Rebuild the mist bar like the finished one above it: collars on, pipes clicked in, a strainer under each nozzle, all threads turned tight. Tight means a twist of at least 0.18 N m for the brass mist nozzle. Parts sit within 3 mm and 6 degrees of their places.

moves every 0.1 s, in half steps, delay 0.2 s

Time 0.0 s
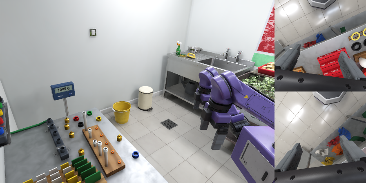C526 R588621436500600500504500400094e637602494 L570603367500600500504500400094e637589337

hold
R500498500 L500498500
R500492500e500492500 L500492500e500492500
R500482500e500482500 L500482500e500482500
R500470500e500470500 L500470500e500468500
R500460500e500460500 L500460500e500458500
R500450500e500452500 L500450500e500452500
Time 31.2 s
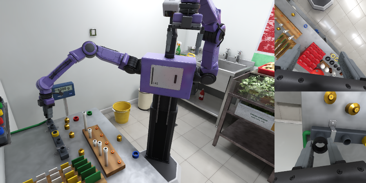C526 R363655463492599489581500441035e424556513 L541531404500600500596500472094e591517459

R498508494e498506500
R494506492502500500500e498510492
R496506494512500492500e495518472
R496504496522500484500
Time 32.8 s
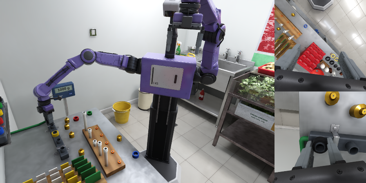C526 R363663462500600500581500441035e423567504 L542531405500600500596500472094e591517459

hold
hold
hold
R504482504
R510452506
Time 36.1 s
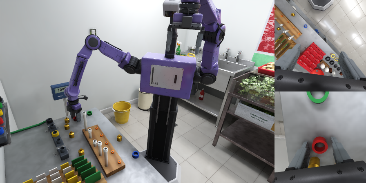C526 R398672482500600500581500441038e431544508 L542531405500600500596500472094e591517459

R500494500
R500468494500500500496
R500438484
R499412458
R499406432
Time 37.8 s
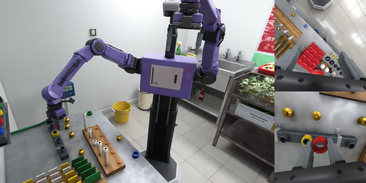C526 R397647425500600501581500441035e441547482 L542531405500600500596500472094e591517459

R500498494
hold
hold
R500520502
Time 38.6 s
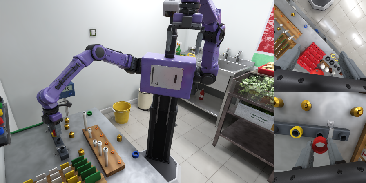C526 R397648417500600500581500441035e442553477 L542531405500600500596500472094e591517459

R504530506468500523500
R502520504478500514500
R500514498
R496508494
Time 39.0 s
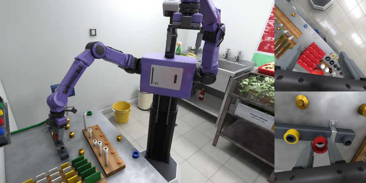C526 R397656418489598485581500441035e442549479 L541531405500600500596500472094e591517459

R494506492502500500500
R496504494512500492500
R496504496522500484500
R498508498530500479500
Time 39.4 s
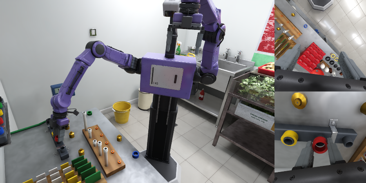C526 R397658418486597481581500441035e442549479 L541531405500600500596500472094e591517459

R500510500530500479500
R502514500522500486500
R502518500
R502522502
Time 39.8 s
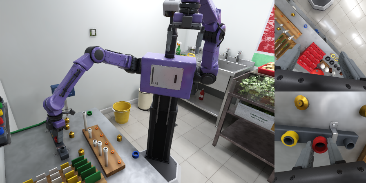C526 R397659418496600495581500441035e440557475 L542531405500600500596500472094e591517459

R500522502
hold
R500508500
hold
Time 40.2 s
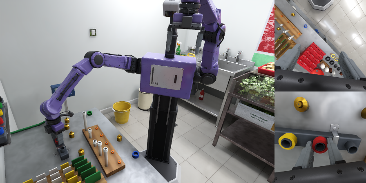C526 R397663418500600500581500441035e440562473 L542531405500600500596500472094e591517459

hold
R500502500500500498521
hold
R500502500
hold
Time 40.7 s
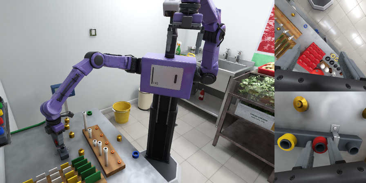C526 R397663418500600500581500441043e440562473 L542531405500600500596500472094e591517459

R502484504
R502456508
R507432528
R515424558
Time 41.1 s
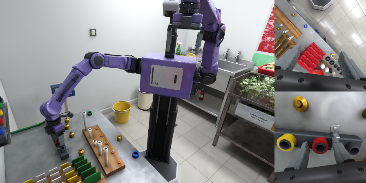C526 R397663418501600500581500441056e440562473 L541531405500600500596500472094e591517459

R524442590
R528474613
R531502625
R531520629e497448572
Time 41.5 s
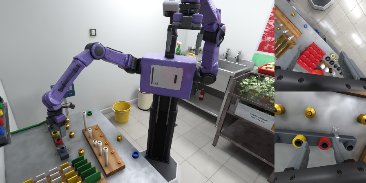C526 R399652426500600499581500441056e441549481 L542531404500600500596500472094e591517459

R531524627e497456570
R533526627e499462566
R533524629e503466560
R533524629e503470558
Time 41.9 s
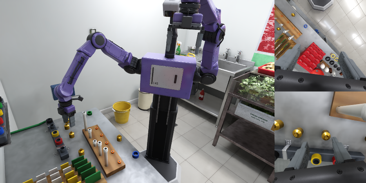C526 R404653447500600499581500441056e440538493 L541531405500600500596500472094e591517459

R533522627e505474556
R533524627e503478554
R533524625e503482552
R531524625e503486552
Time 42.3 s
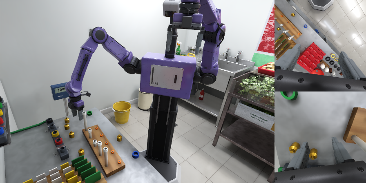C526 R409657469500600499581500441056e441533504 L542531405500600500596500472094e591517459

R528522617e501490548
R526518604
R520512576
R511508542
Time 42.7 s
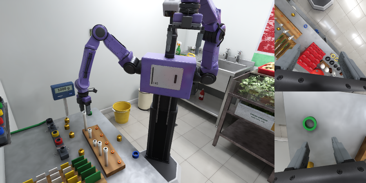C526 R414662491500600499581499441056e441530513 L542531405500600500596500472094e591517459

hold
hold
hold
hold
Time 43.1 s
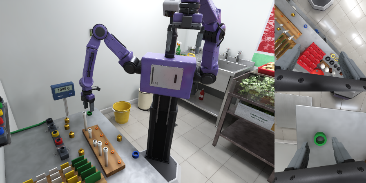C526 R417663501500600500581499441056e441530517 L542531405500600500596500472094e591517459

R500520500
R500540500
R500552498
R498546498
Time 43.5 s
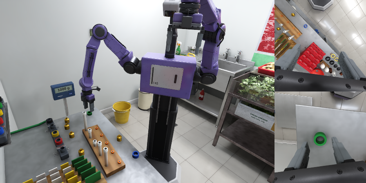C526 R417664500500600500581500441056e441530517 L542531405500600500596500472094e591517459

R500528498
R500512500
hold
hold
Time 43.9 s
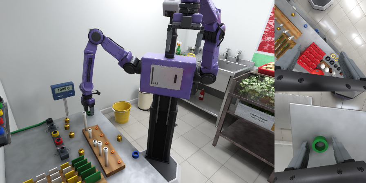C526 R416672500501600500581500441056e436536513 L541531404500600500596500472094e591517459

hold
R500500500500500500476
hold
hold
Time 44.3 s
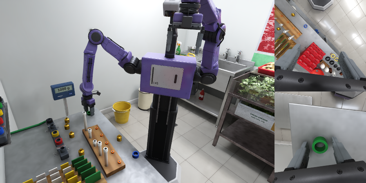C526 R417672500500600500581500441056e435536513 L542531405500600500596500472094e591517459

hold
R500496498
R492472490500500500497
R482446476
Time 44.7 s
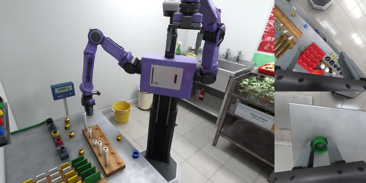C526 R416672500500600500581500441034e435536513 L542531405500600500596500472094e591517459

R459436449
R440442423
R426452405
R418458398
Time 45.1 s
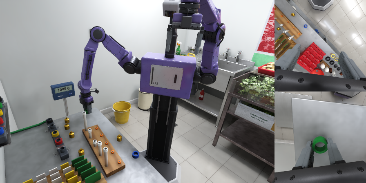C526 R413665497500600500581500441034e439532515 L541531405500600500596500472094e591517459

R416462396
R416462396
R418460398
R418460398
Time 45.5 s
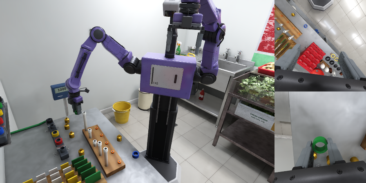C526 R400658480501600500581500441034e437534511 L541531405500600500596500472094e591517459

R420460396
R420462398
R428466407
R438472425
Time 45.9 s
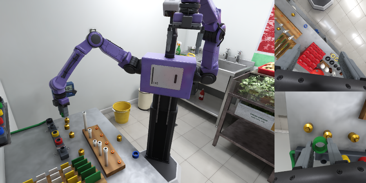C526 R386651462501600500581500441034e434541503 L542531405500600500596500472094e591517459

R461480453
hold
hold
hold
